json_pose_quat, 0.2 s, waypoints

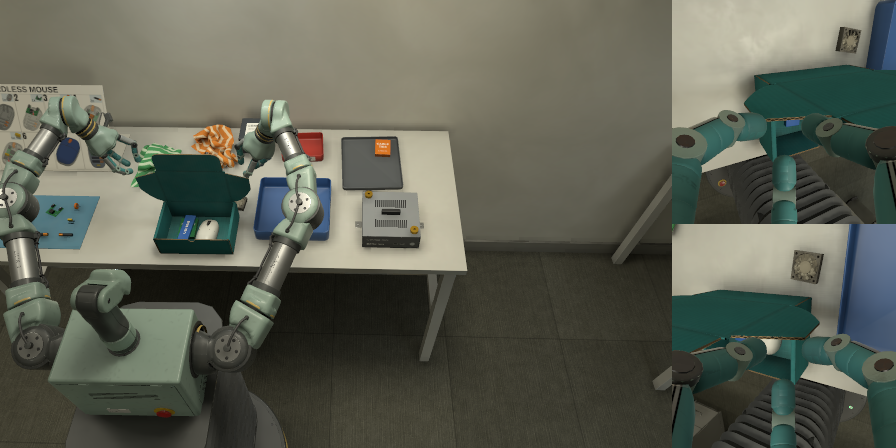R 633 -180 249, 7 44 -89, -51 -76 -41, 30, tips 0 -23 147, 20 12 147, -20 11 147. L 640 172 249, 6 -44 -90, 48 -78 41, 30, tips 0 23 146, 20 -11 147, -20 -11 147. Base. Camera -455 -471 1413, 60 2 -80, 2 -100 -1
{"right": {"position": [0.633, -0.180, 0.249], "rotation": [0.228, -0.936, 0.265, 0.027], "gripper": 0.030, "thumb": [0.000, -0.023, 0.147], "index": [0.020, 0.012, 0.147], "middle": [-0.020, 0.011, 0.147]}, "left": {"position": [0.640, 0.172, 0.249], "rotation": [0.223, 0.942, 0.248, -0.029], "gripper": 0.030, "thumb": [0.000, 0.023, 0.146], "index": [0.020, -0.011, 0.147], "middle": [-0.020, -0.011, 0.147]}, "base": [0.000, 0.000, 0.000]}

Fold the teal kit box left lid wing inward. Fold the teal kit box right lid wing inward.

{"right": {"position": [0.634, -0.177, 0.244], "index": [0.020, 0.011, 0.147]}, "left": {"position": [0.640, 0.170, 0.245], "thumb": [0.000, 0.023, 0.147]}}
